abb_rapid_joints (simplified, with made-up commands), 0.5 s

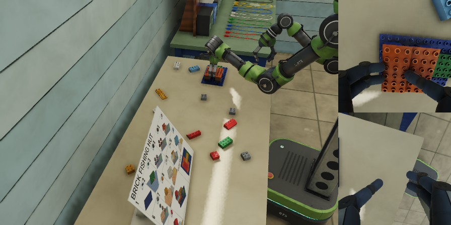R joints -7 -10 138 18 -92 157, 400 -149 863, 0 0 -100, -81 -59 0, 45, tips 0 -31 145, 12 31 146, -12 31 146. L joints -14 26 80 34 -84 121, 624 26 793, 1 0 -100, 26 -97 0, 33, tips 0 25 129, 12 -25 130, -12 -25 129. Torso joints 540. Base. Camera 88 1280 1724, 42 -61 -67, -84 -54 -4
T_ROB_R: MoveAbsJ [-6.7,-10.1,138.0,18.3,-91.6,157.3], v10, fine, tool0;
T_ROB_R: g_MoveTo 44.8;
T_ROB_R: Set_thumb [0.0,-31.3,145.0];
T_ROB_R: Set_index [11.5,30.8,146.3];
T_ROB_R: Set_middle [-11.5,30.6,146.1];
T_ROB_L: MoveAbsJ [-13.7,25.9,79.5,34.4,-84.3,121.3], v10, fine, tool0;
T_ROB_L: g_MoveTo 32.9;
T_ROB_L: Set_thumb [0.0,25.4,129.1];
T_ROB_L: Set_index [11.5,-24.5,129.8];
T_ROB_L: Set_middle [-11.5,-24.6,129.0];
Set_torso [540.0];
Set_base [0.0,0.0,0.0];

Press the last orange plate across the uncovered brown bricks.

T_ROB_R: MoveAbsJ [-6.7,-10.2,138.2,18.2,-91.7,157.4], v10, fine, tool0;
T_ROB_R: g_MoveTo 44.9;
T_ROB_R: Set_thumb [0.0,-30.7,144.5];
T_ROB_R: Set_index [11.5,30.1,146.3];
T_ROB_R: Set_middle [-11.5,30.2,146.0];
T_ROB_L: MoveAbsJ [-14.2,26.4,81.2,32.5,-86.7,123.0], v20, fine, tool0;
T_ROB_L: g_MoveTo 36.8;
T_ROB_L: Set_thumb [0.0,27.0,129.0];
T_ROB_L: Set_index [11.5,-26.0,129.9];
T_ROB_L: Set_middle [-11.5,-26.1,129.3];
